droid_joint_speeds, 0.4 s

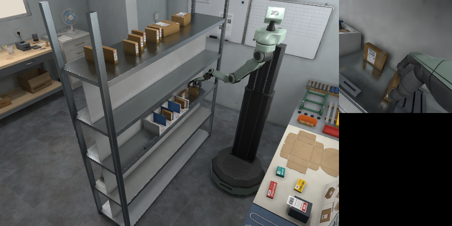R joints 115 33 49 43 -58 -49, -62 -660 80, 27 -7 -96, 20 -97 13, 64, tips 11 11 151, 27 50 77, 5 140 148, -13 45 71. Torso joints 827. Base. Camera 2003 477 1440, -66 -47 -58, -59 81 1

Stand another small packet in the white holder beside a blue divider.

[0.04, -0.19, 0.52, -0.11, -0.26, 0.22, 0.57, 0.000, 0.000, 0.000, 0.000, 0.000, 0.000, 0.000, 0.000, 0.000, 0.000, 0.000, 0.000, 0.000, 0.000, 0.000, 0.000]
